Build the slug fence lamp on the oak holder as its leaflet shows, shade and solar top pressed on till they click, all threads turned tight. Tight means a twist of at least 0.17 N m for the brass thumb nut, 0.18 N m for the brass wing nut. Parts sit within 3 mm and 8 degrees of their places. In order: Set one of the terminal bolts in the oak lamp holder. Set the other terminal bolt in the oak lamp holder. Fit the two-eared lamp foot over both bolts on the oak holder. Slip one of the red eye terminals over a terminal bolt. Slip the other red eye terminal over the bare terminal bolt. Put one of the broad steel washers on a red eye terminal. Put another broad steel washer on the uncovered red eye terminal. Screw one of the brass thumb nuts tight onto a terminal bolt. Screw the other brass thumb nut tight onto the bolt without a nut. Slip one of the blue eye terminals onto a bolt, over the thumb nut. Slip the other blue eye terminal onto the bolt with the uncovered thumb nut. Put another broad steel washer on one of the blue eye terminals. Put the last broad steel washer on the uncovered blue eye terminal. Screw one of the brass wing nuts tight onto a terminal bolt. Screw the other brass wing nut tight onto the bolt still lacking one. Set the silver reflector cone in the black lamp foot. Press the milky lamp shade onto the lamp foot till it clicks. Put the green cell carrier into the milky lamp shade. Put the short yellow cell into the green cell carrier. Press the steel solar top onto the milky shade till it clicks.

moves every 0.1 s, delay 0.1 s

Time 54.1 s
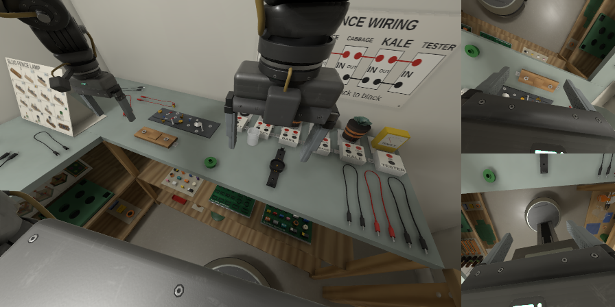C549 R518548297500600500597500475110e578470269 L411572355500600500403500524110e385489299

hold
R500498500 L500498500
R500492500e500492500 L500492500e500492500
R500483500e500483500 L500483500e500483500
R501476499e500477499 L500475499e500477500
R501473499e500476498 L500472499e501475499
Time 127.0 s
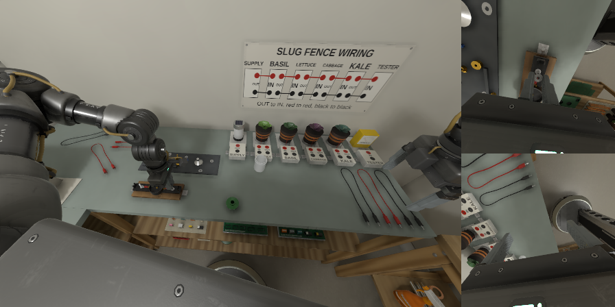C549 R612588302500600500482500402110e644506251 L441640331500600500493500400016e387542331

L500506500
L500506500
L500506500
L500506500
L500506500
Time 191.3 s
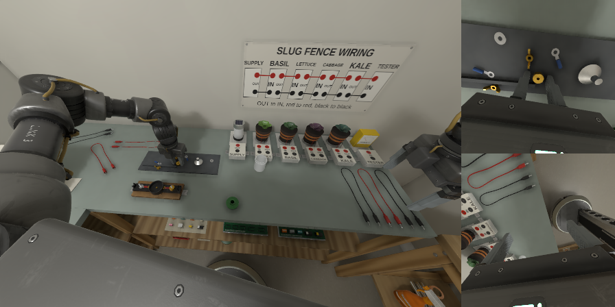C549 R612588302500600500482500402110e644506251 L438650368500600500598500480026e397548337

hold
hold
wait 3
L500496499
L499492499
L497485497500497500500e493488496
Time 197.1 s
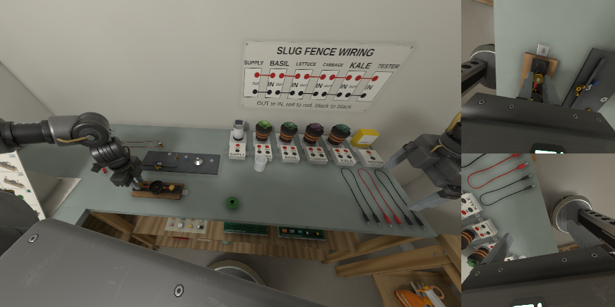C549 R612588302500600500482500402110e644505251 L407643334500600500508500600021e360549304

L500500500500544501500
L500500500500556500500
L500500500500559500500e499498499
L500500500500559500500
L500500500500560500500
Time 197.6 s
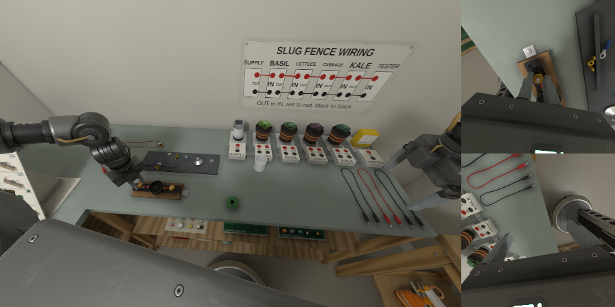C549 R612588302500600500482500402110e644505251 L407643334500600500578500563021e361549304

L500500500500559500500
L500500500500560500500e500498500
L500500500500560500500
L500500500500560500500
L500500500500559500500
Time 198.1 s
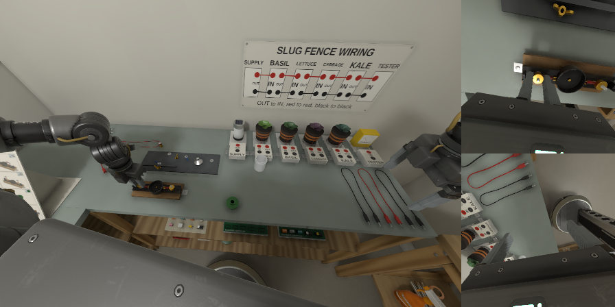C549 R612587302500600500482500402110e644505251 L407643334500600500593500464021e361548304

L500500500500559500500e501499501
L500500500500559500500
L500500500500560500500
L500500499500559500500e500498500
L500500499500560500500
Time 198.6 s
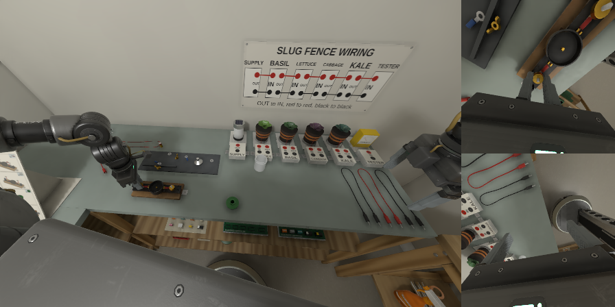C549 R612588302500600500482500402110e644505251 L407643334500600500517500401021e361548304

L500500499500560500500
L500500499500556500510
L500500500499537500506e500497501
L500500500499515500500
hold
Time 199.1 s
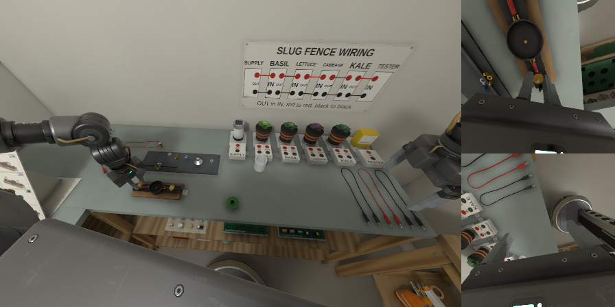C549 R612588302500600500482500402110e644506251 L407643334500600500437500422029e361548305

L500500500500496500500
L500496500500475500500
L500493500500452500500
L500494500500439500500
L500498500500436500500e500498499
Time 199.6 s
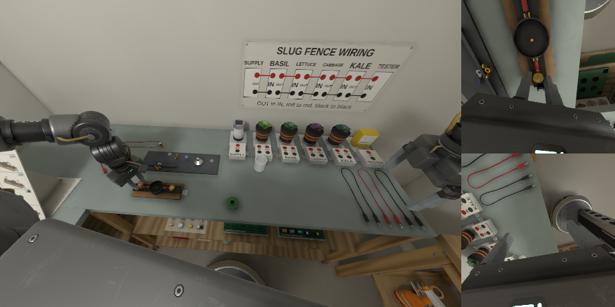C549 R612588302500600500482500402110e644506251 L407641334500600500475500403027e361548304

L500500500500436500500
L500500500500436500500
L500500499500436500500
L500500500500436500500
L500500500500436500500e501499500
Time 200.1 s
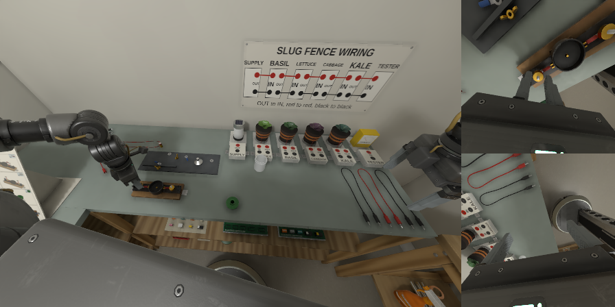C549 R612588302500600500482500402110e644505251 L407641334500600500576499435027e360548303

L500500500500436500500
L500499500500436500500
L500500500500436500500
Re500500500 L500500500500436500500e501499501
L500501500500436500500
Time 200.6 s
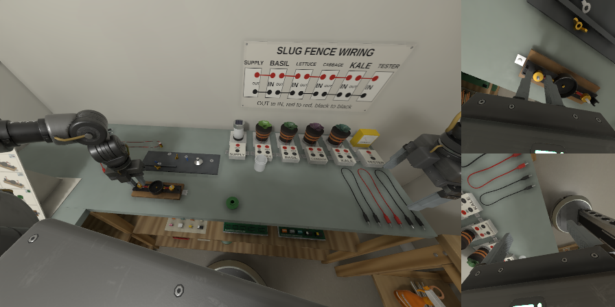C549 R612588302500600500482500402110e644505251 L407641334501600500591499540027e360548303

L500504500500437500500
L500509500500436500500
Re500500500 L500507500500436500500e502501503
L500503500500437500500e501499502
L500500500500436500500
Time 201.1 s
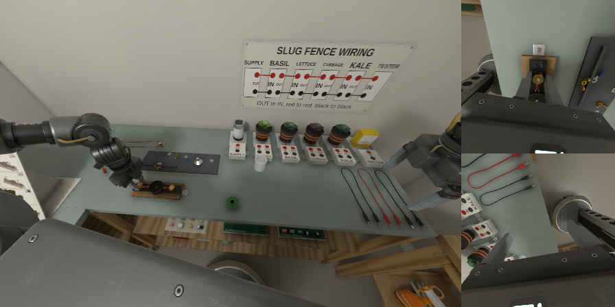C549 R612588302500600500482500402110e644505251 L407644334500600500503500600027e361549304

L500500499500441500474
L500500499500461500500
L500500500500484500500
hold
hold
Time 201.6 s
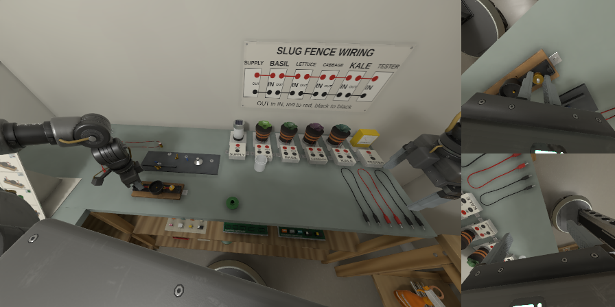C549 R612588302500600500482500402110e644506251 L407644334500600500440499580021e361550304

hold
L500500500500525500500
L500500500500550500500e501497500
L500500500500563500500
L500500500500563500500
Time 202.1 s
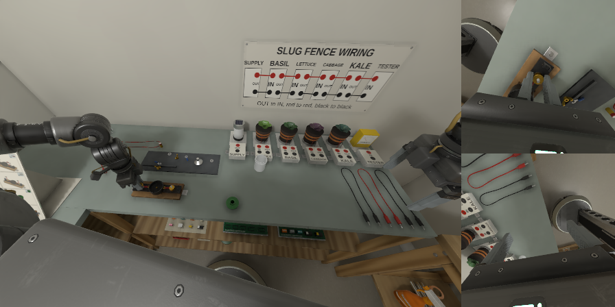C549 R612588302500600500482500402110e644506251 L407644334500600500490500600021e361549304

L500500500500564500500
L500500500500561500500
L500500500500547501500e502497502
L500500500500532501500
L500500500500523500500
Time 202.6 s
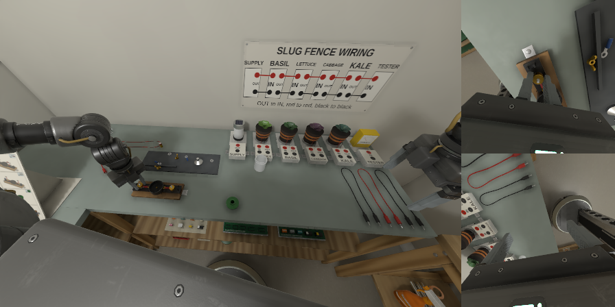C549 R612588302500600500482500402110e644505251 L407644334500600500572500569021e361549305

L500500500500521500500
L500500500500521500500
L500500500500524500500
L500500500500538500500
L500500500500553500500e500498500
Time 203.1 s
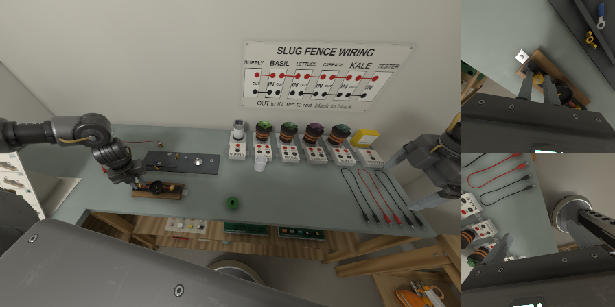C549 R612588302500600500482500402110e644505251 L407644334500600500595500530021e361549304

L500500500500561500500
L500500500500563500500
L500500500500563500500
L500500500500564500500e500499500
L500500500500564500500
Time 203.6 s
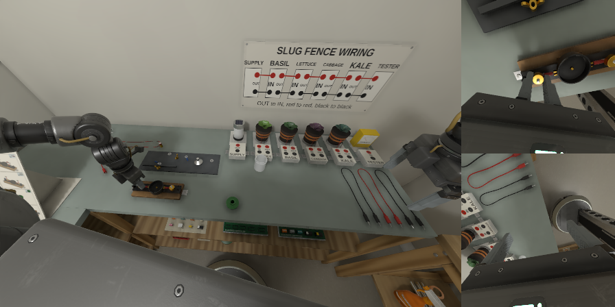C549 R612588302500600500482500402110e644505251 L407644334500600500571500429021e361549305

L500500500500564500500e501497501
L500500500500564499500
L500500500500564499500
L500500500500564500500
L500500500500560500510e502498502
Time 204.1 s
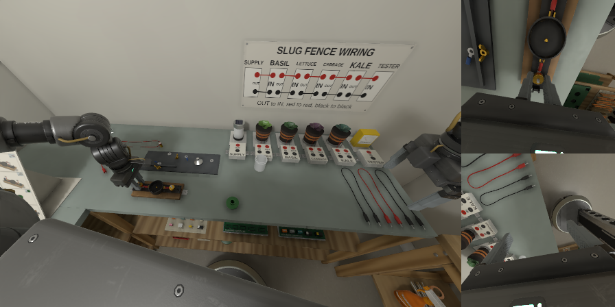C549 R612587302500600500482500402110e644505251 L407644334500600500467500406021e361548305

L500500500500539500506
hold
L500500500500503500500
hold
hold
L500499500500496500500
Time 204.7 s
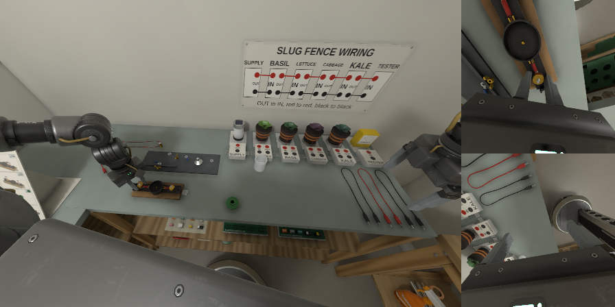C549 R612588302500600500482500402110e644505251 L407644334500600500437500422027e361548305

L500494500500475500500
L500490499500452500500
L500492500500439500500e498497497
L500497499500436500500e501498500
L500500500500436500500
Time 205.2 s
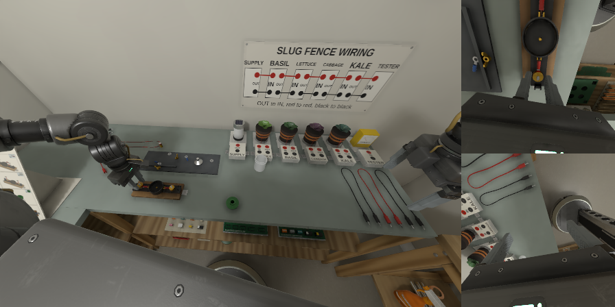C549 R612588302500600500482500402110e644505251 L407641334500600500498500400027e361547304

L500500500500436500500
L500500500500437500500
L500500500500436500500e500499500
L500500500500436500500
L500500500500435500500
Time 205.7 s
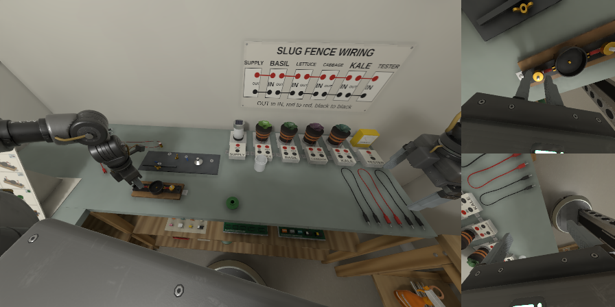C549 R612588302500600500482500402110e644506251 L407642334500600500589500454027e361548304

L500500500500436500500
L500500500500436500500e501499500
L500500500500436500500
L500500500500437500500
L500505500500437500500
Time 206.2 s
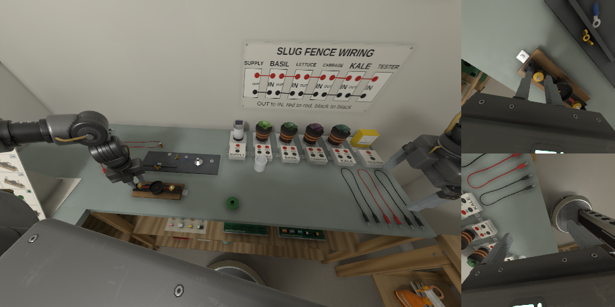C549 R612588302500600500482500402110e644506251 L407642334500600500580500560027e360549304

L500508500500436500500
Re499500500 L500507500500436500500e502500503
L500503500500436500500
L500500500500437500500
L500500499500441500473
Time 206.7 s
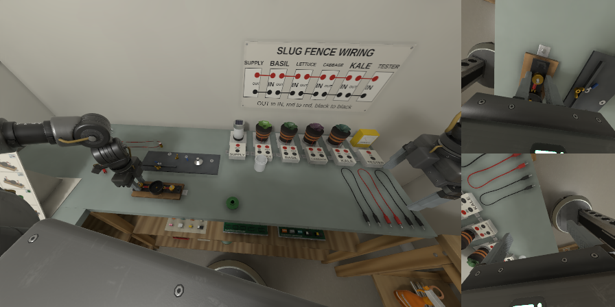C549 R612588302500600500482500402110e644505251 L407644334500600500481500598027e361549304

L500500499500461500500
L500500499500484500500
L500500500
hold
hold
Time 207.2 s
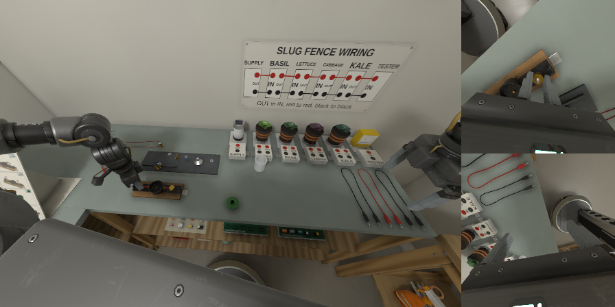C549 R612588302500600500482500402110e644505251 L407644334500600500440500580021e361550304

L500500500500525500500
L500500500500549500500e501497500
L500500500500563500500
L500500500500564500500
L500500500500564500500
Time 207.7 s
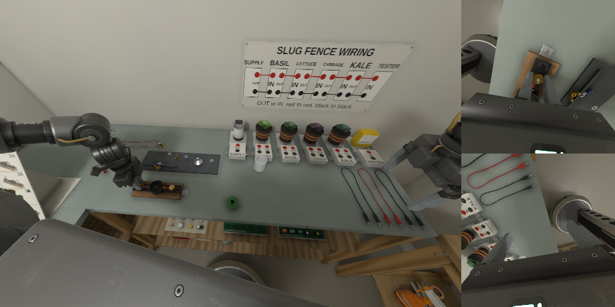C549 R612587302500600500482500402110e644505251 L407643334500600500512500599021e361549304

L500500500500564500500e500498500
L500500500500564500500
L500500500500563501500
L500500500500563501500
L500500500500564500500e500498500
